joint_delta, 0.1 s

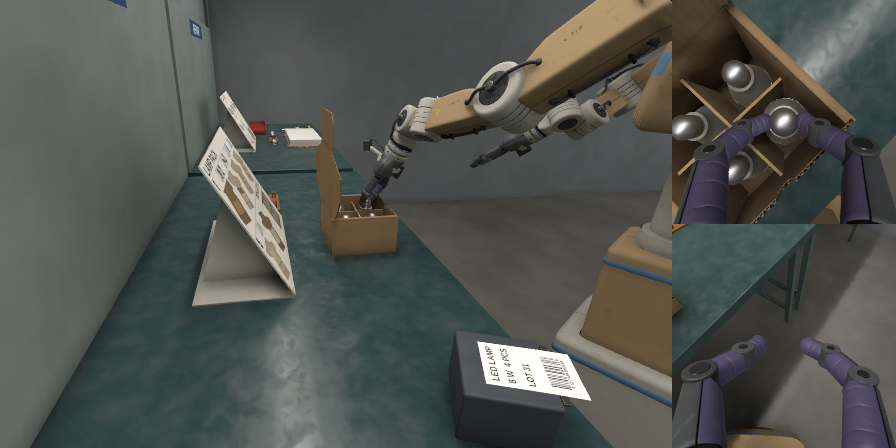R joints 47 19 -97 102 35 -80 151, 463 -94 176, 77 1 -64, 2 -100 0, 30, tips 0 -24 146, 0 23 147. L joints 46 1 -32 39 -8 -58 141, 602 213 92, 45 13 -89, 26 -97 -1, 19, tips 0 18 146, 0 -18 146. Torso joints 647. Base. Camera -33 917 422, 67 -63 -39, -68 -74 2

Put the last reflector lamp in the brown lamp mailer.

R500500500500500500500499i500500500 L512485493438516545492485t500485494i500521491 B500500500
